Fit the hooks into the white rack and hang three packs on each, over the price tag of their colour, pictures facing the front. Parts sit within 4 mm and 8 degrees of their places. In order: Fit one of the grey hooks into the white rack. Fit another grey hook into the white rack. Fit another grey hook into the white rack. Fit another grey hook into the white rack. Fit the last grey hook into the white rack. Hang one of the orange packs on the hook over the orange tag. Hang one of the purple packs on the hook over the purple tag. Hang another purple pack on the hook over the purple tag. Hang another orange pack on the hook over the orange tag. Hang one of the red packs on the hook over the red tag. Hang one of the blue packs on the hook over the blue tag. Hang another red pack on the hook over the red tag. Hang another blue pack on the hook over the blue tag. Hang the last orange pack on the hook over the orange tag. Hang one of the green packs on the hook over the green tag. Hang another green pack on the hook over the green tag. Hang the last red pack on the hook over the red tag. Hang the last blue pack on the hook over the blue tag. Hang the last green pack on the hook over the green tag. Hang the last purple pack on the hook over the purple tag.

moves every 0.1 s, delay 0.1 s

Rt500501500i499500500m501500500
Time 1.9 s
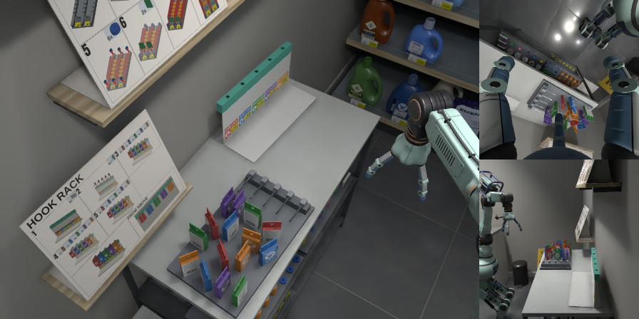C552 R603754438500600501449501414142t500418647i571541647m429541647e622698353

R496500498500504500500t500512500i490494500m510494500
R489501494500510501500
R479502490500517502500t500511499i491495499m509495499
R472503486500524503500t500507499i491495499m509495499
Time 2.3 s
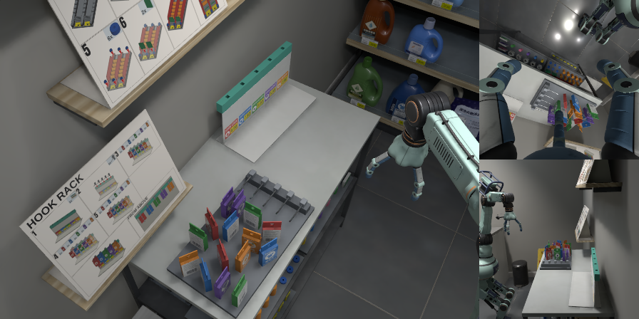C552 R598754436499600501437500422124t500430647i561535647m440535647e622698351

R467503483501529503500t500506500i490495500m510495500
R465503481502532504500t500505500i490494500m510494500
R464503479502533504500t500506500i489494500m511494500
R464503477502533504500t500507500i490494500m510494500
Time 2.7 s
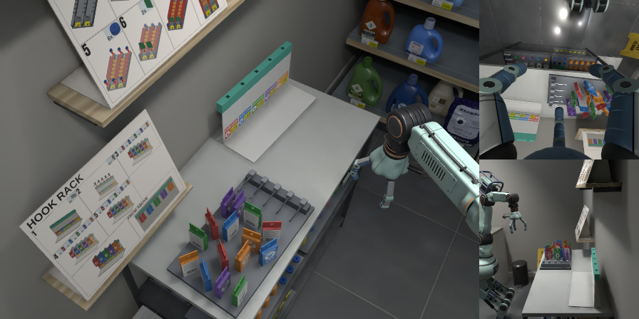C552 R583756428495600505409498459101t500438646i549528647m451528647e622696345

R466504476502532503500t500508500i490494500m510494500
R467504475502533503500t500508500i490494500m510494500
R467503474503534503500t500509500i490494500m510494500
R468503473503533502500t500509500i490494500m510494500
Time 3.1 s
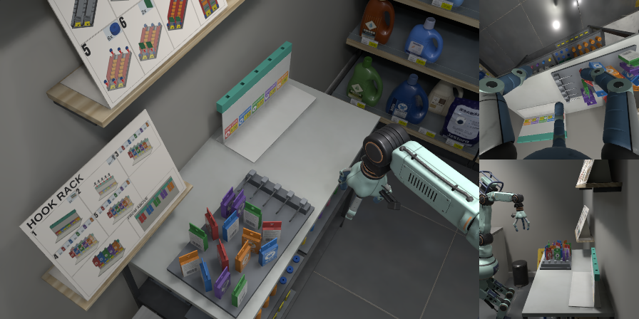C552 R568757417496599512400495507076t500448646i537522647m463522647e624695341

R469504471503533502500t500510500i490494500m510494500
R471504470503533502500t500512500i489494500m511494500
R472503468504533501500t500512500i496497500m505497500
R472503468503533500500t500512500i495497500m505497500
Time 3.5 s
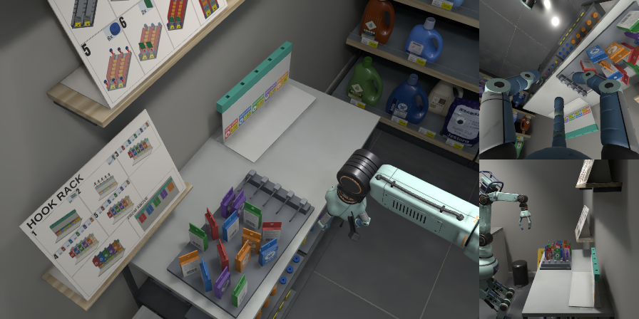C552 R555759404501598519416491553050t500461647i526515647m474515647e624695340

R474504469503532500500t500512500
R477504471503529500500t500508497i487492495m513492495
R481503475502524499500t500504500i499499500m501499500
R487502483501518499500t500509497i488494495m511494495
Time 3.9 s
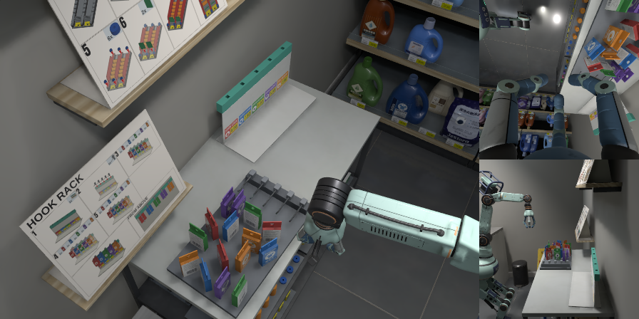C552 R545760392511597521445488583030t500473645i518510644m482510644e617697343

R492501491501511500500t500517494i482490490m518490490
R497500497t500499501i504503502m495503502
R500500499
hold
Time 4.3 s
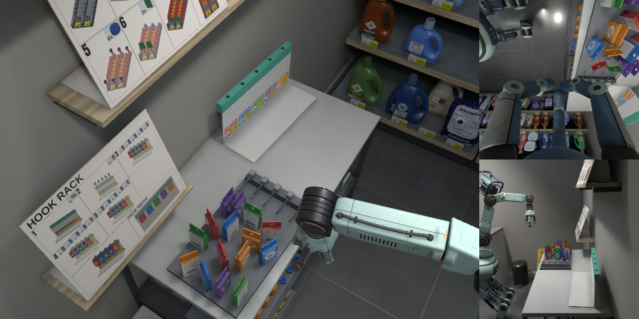C552 R543760389513597521453487588025t500477645i516510645m483510645e615698343

Ri507504502
R500498500
R500492500e500492500
R500484500e500484500
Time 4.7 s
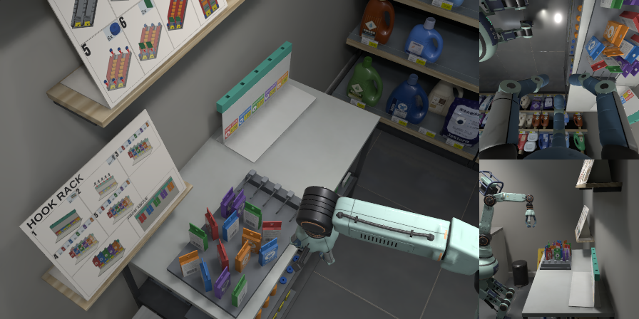C552 R543759389513597521453487588038t500473646i523513647m477513647e615697343

R499478501e500479500
R499474501e500479500
R500473500e500478500
R500477500e500478500
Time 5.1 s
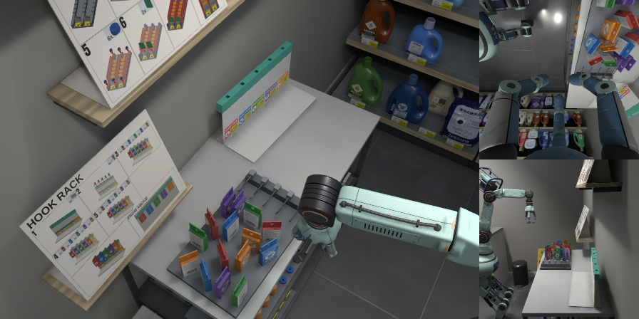C552 R543747389513597521453487588038t500473646i523514647m477513647e615687343

R499481500e500478500
R499479501e500477500
R500478500e501476500
R500480500e501475500
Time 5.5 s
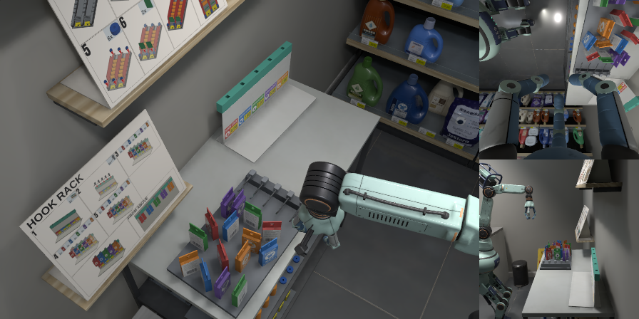C552 R543738389513597521453487587038t500473646i523514647m477513647e615677343

R500483500e500474500
R500488500e500474500
Re500484500
hold
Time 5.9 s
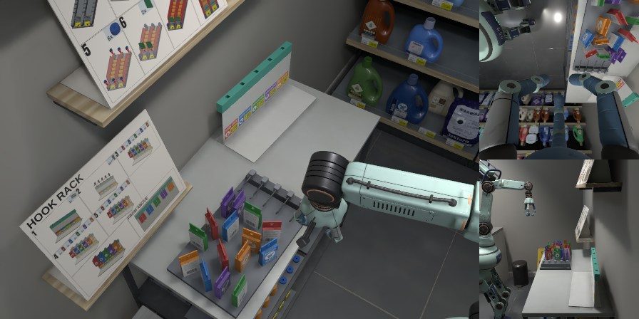C552 R542733390513597521453487587038t500473646i523514647m477513647e615667343

R502502499
hold
hold
hold
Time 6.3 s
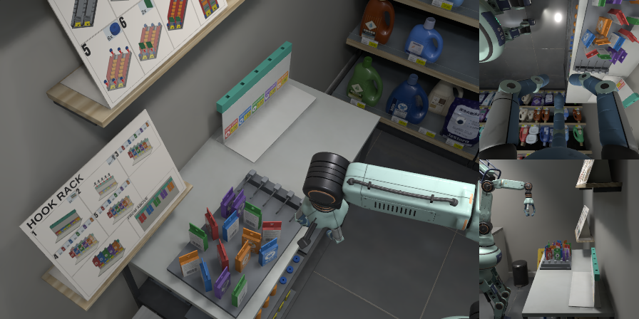C552 R543733389513597521453487587038t500473646i523514647m477513647e615668343

B501499500
B501497500
R501499500 B502495500
B503492500
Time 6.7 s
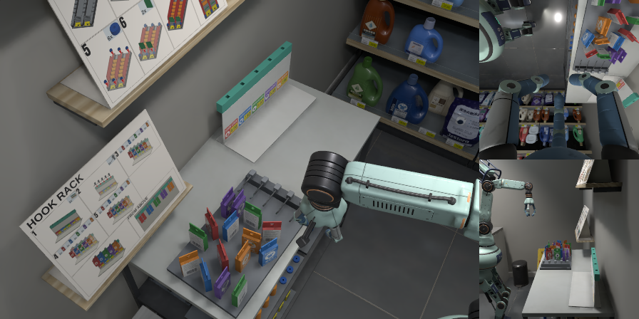C552 R543733390513597521453487587038t500473646i523514647m477513647e615668344

B504489500
B505487500
B505484500
B506482500
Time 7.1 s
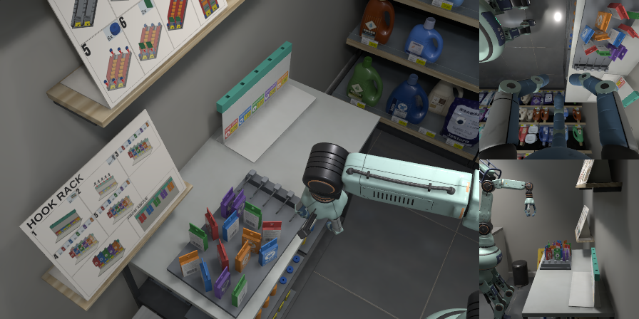C552 R544733396513597521453487587038t500473646i523514647m477513647e617668350

B507480500
B508478500
B509475500
B510473500
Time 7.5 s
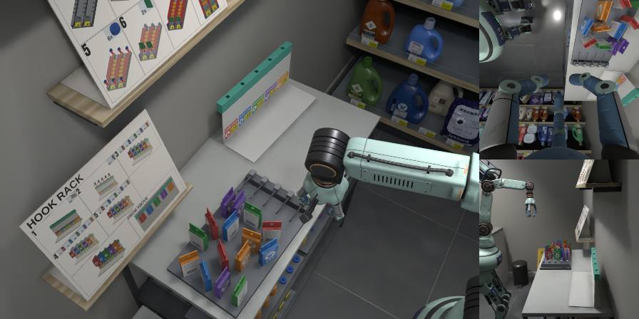C552 R546733406513597521453487587038t500473646i523514647m477513647e618668360

B511471500
B511470500
B511469500
B512467500
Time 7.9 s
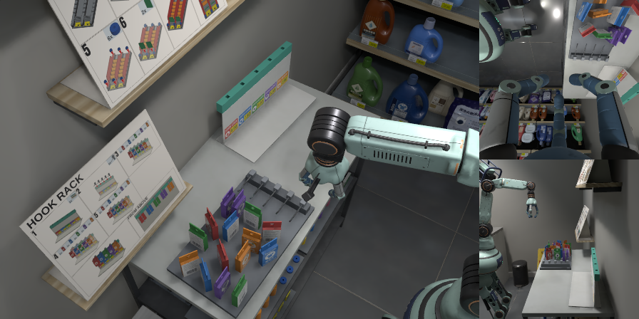C552 R548733420513597521453487587038t500473646i523514647m477513647e621668374

B512465500
B513464500
B514463500
B514462500
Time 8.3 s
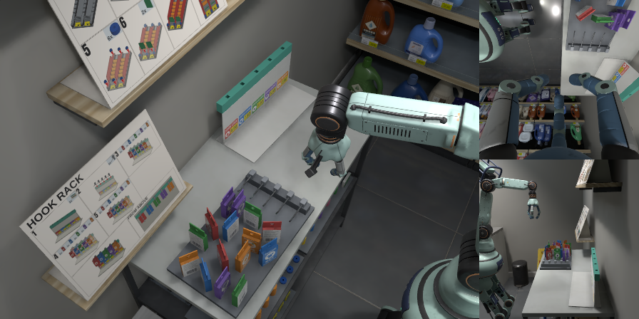C552 R552733436513597521453487587038t500473646i523514647m477513647e624668390

B514461500
B514461500
B514461500
B514460500
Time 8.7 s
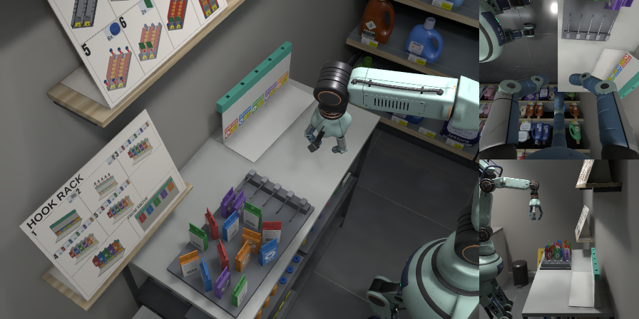C552 R555733454513597521453487587038t500473646i523514647m477513647e627668408

B514460500
B514460500
B515460500
B514461500
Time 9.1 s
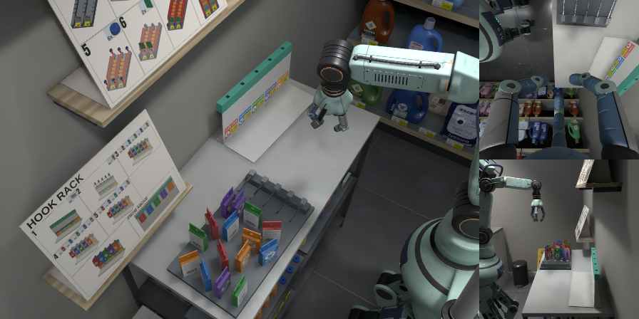C552 R558733472513597521453487587038t500473646i523514647m477513647e630668426

B514461500
B514462500
B514463500
B513464500
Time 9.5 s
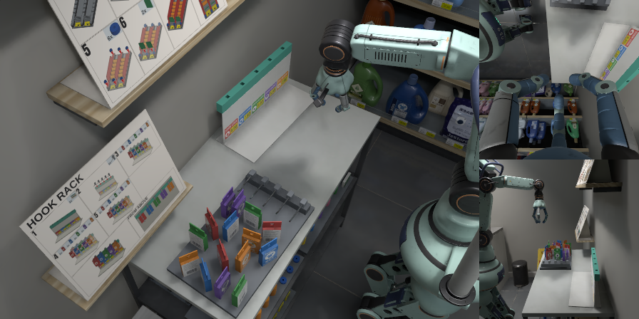C552 R561733490513597521453488587038t500473646i523514647m477513647e634668444

B512465500
B512467500
B511469500
B510470500
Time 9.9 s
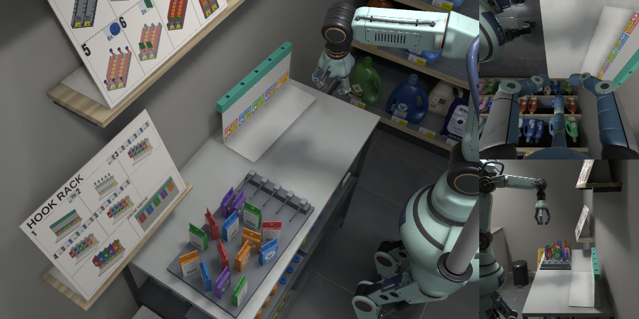C552 R564733505513597521453488588038t500473646i523514647m477513647e636668459

B510472500
B510474500
B509475500
B508477500
